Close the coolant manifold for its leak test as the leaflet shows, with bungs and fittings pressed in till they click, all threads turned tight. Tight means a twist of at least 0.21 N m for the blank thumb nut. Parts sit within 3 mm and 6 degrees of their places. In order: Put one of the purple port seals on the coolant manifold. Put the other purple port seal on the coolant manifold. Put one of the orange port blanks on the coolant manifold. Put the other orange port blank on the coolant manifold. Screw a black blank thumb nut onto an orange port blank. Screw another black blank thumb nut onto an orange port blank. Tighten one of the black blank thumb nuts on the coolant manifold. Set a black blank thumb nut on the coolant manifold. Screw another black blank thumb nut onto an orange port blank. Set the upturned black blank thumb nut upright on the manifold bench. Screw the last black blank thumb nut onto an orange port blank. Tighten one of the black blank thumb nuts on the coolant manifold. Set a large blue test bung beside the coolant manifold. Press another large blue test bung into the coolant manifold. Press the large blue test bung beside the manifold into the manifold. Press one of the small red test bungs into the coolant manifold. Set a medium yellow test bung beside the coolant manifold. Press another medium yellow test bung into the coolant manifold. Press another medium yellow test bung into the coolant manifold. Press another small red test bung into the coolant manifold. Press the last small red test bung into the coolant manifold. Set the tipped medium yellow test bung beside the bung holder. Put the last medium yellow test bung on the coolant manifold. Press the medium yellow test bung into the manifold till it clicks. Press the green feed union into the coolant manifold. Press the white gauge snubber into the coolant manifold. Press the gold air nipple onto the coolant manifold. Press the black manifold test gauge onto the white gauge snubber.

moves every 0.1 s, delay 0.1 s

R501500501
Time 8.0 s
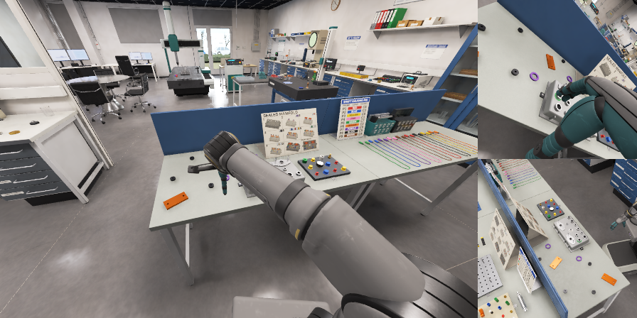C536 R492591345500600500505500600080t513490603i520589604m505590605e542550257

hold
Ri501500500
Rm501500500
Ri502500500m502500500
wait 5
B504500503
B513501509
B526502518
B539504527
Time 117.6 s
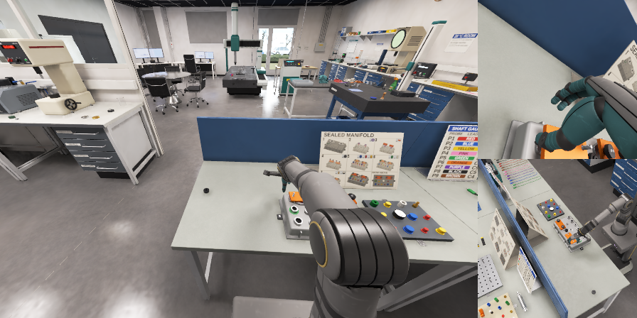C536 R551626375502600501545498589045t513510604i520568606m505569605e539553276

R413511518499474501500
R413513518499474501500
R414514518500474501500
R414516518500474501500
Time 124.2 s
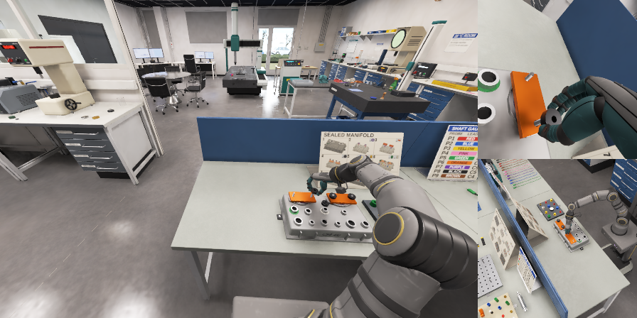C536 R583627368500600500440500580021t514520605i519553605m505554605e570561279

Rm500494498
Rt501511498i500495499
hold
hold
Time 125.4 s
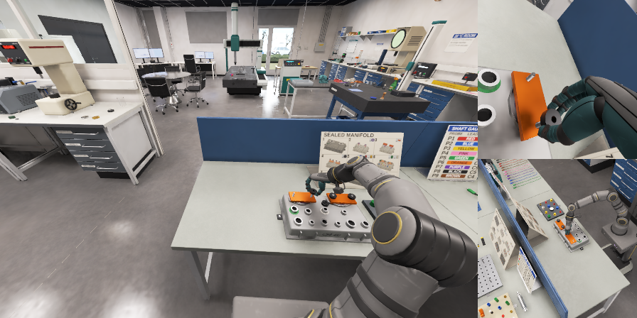C536 R582628368501600499440501580022t514519605i520554605m505555606e570561280

R500510500m500496498
R500510500t501511498i499495499m500494498
R500508500t501516496i499492498m500492497
Rt501517496
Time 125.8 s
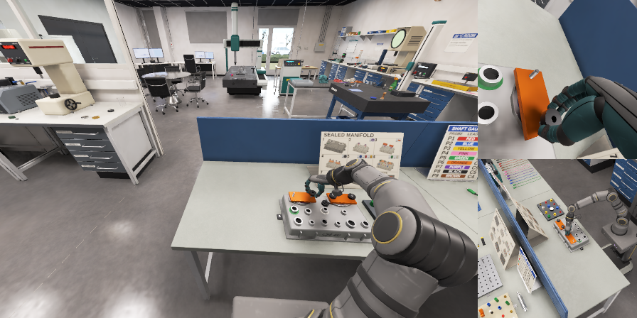C536 R582631368501600499440501580021t514520605i520554605m505555606e571561280

R500502501500501499500t501516496
R500500501500508499500t501514496i499494498m500494497
R500500501500518500500t500512497i499495498m500495498
R500500501500534500500t500511498i499496499
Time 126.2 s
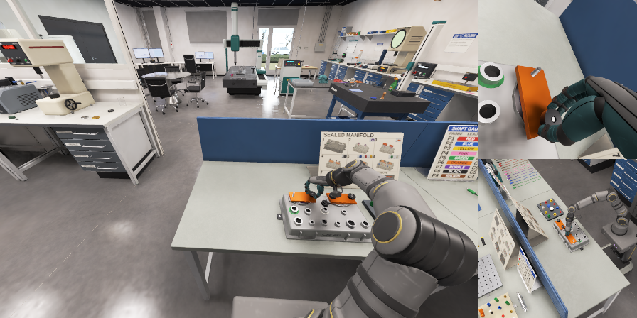C536 R582632368501600499441501581021t514520605i520553605m505554605e571561280

R501500501500548500500
R501500501500556500500t501513497i499495499
R501501501500558500500
R501501500500556500500t501512497
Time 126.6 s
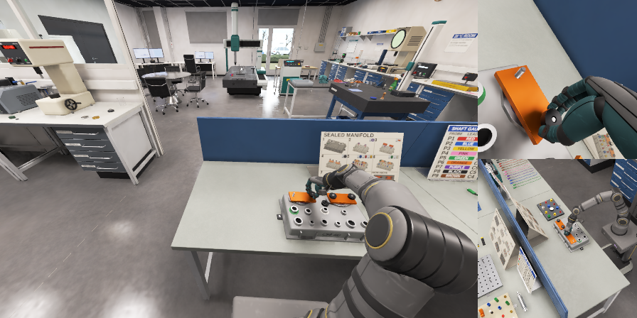C536 R582632368501600498490502599021t513520605i520553605m505555605e559555276

R501500501500554500500t501511498i499495499
R501500501501552499500
R501500501501548499500t502510498i499495498
R501500501501541498500m500495499
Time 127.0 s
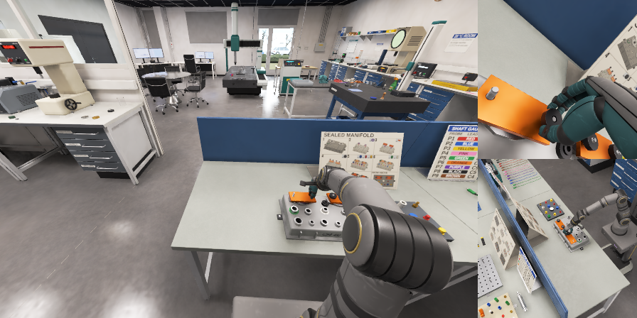C536 R582632368499600498541503591021t513520605i520553606m505555605e551554276

R501500500500527499500t502509498i499496499m500496499
R501500500500514499500t503510498m500494498
Rt503511498i499495499
Rt503510498
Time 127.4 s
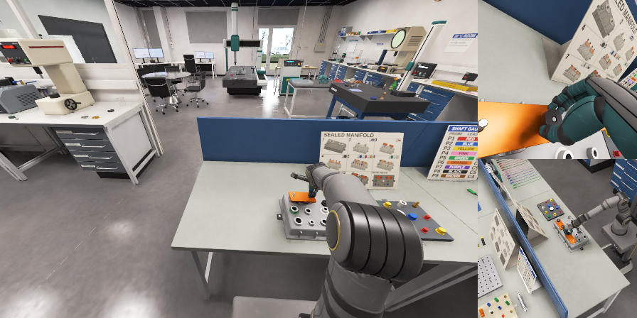C536 R583632368499600499571501571021t513520605i520554606m505555606e547554279

hold
Rt501508498i500496499m500496499
R501500501t500504499i500498499m500498499
R501500502t499500500i500501500m500501500
R501500506500499500500t500499500
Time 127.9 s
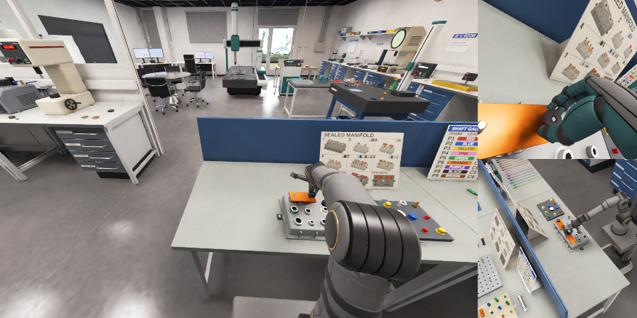C536 R583632368499600499571501570022t514519605i520554605m506555605e547554279

R501499512500497500500t500499500i500502500m500502500
R502499516500496500500t501499500i500503500m500503500
R503499518500496500500t501498500i500505500m500504500
R506500518501495500500i500506500m500505500
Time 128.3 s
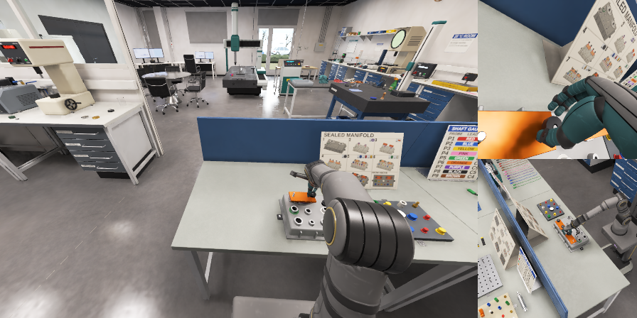C536 R583632372500600499569501572031t513513605i520556606m506558605e547555281

R511500516501495499500t500503499
R515500511501495500500t499505499m500502500
R520500504501495500500t498507499
R519500495501495500500t496507499
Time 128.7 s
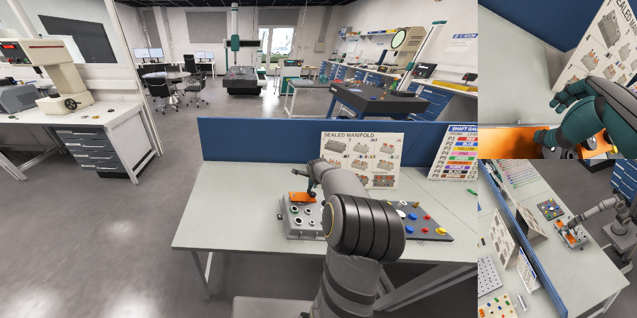C536 R585632376500600499565501576037t516512605i520562606m506562605e549557285

R517500487500495499500t494506499
R511501481500495499500t492502500
R503501480500495500500t491497501
R494502482500495500500t492493501
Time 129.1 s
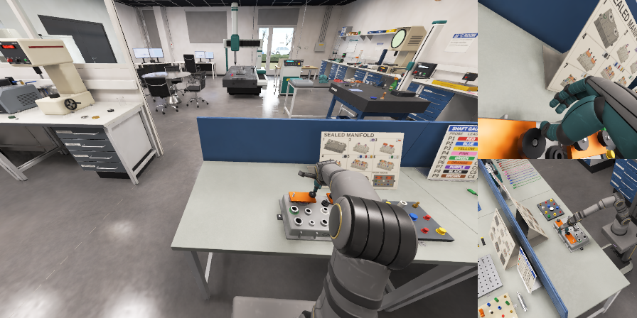C536 R590632373500600500561500579024t514525603i520562606m506562605e551556283

R487501487500495500500t495490501
R484501493500495500500t499489501
R482500499500495500500t502489501
R484500504500495500500t505491501
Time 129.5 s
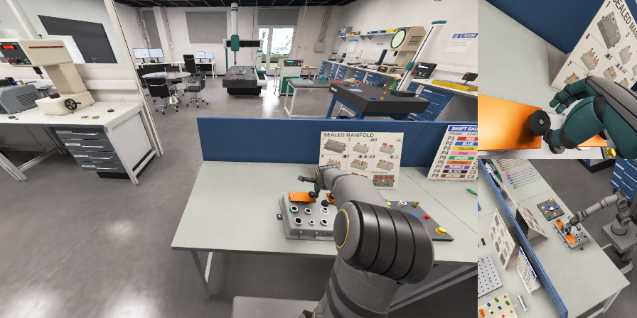C536 R586632370500600500556500583034t505515604i520562606m506562605e550554278

R485500509500495500500t507495501
R489500513500495500500t508499501
R493501516500495500500t507502501
R500500517500495500500t504504500
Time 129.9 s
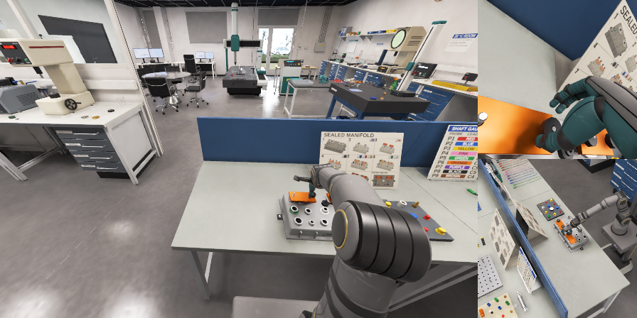C536 R582632372501600500552500585041t512508605i520562606m506562605e550554279

R507501516500495500500t502506500
R513500512500495500500t499505500
R517500507500495500500t497506500
R519500499500495500500t496505499
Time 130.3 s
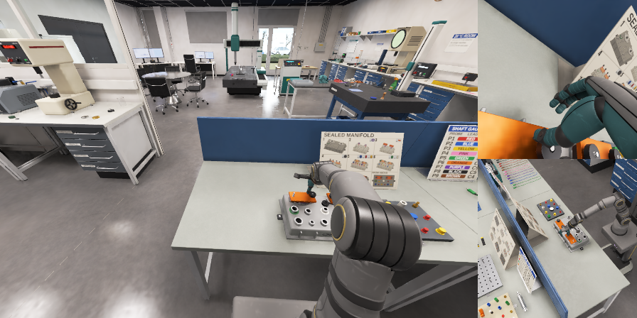C536 R584632377500600500547500588036t517513605i520562606m506562605e552556283

R519500492500495500500t494504499
R514500485500495500500t491502499
R506501481500494500500t490497500
R497501480500494500500t492493501
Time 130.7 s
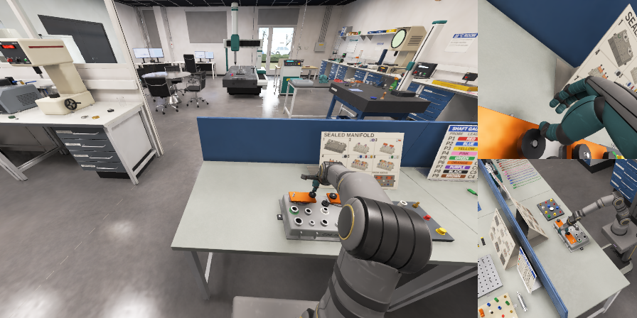C536 R589632375501600500543500590025t514524603i520562606m506562605e555556282

R490501483500494500500t495490501
R486501489500495500500t499489501
R483501495499495500500t502490501
R483501501499495501500t504492501
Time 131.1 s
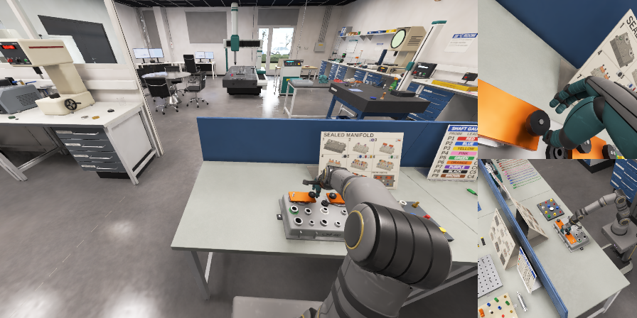C536 R586632370501600501537499593033t506516604i520562606m506562605e554554278

R483500506500495501500t506495501
R486500510500495501500t508499501
R490500514500495500500t508502501
R495500517500495500500t507505501
